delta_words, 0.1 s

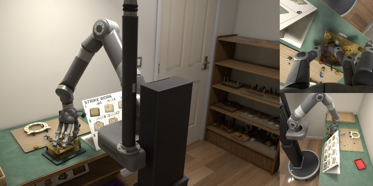R -358 753 1300, 9 100 -4, -37 0 -93, 9, tips 0 -17 176, 30 122 160, 0 15 178, -30 120 162. Base. Camera 842, 1 35 94, 100 -3 0

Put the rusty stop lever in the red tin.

R left 1 up 3 tipnear 1 tipright 3 close 9t500508497i500504497m500489496r500504496 B500500500
